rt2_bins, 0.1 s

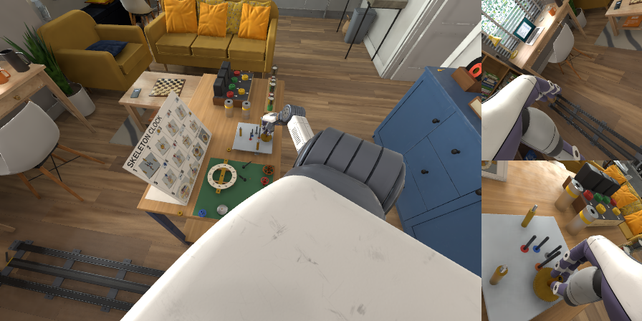R 399 -653 80, 4 -1 -100, 95 -31 4, 3, tips 15 36 124, 24 54 126, 6 55 125, -10 43 56, -22 42 50. L 539 151 522, 0 0 -100, -100 0 0, 96, tips 15 12 123, 21 -106 124, 4 -106 125, -13 -107 122, -28 -104 102. Base. Head -52 55. Camera 95 -57 767, 36 -45 -82, -78 -62 0

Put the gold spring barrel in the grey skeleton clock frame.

0 128 128 128 128 128 128 255 128 126 129 128 129 128 128 128 128 128 128 128 128 128 128 128 128 128 128 128 128 0 128 128 128 128 128 128 128 128 128 128 128 128 128 128 128 128 128 128 128 128
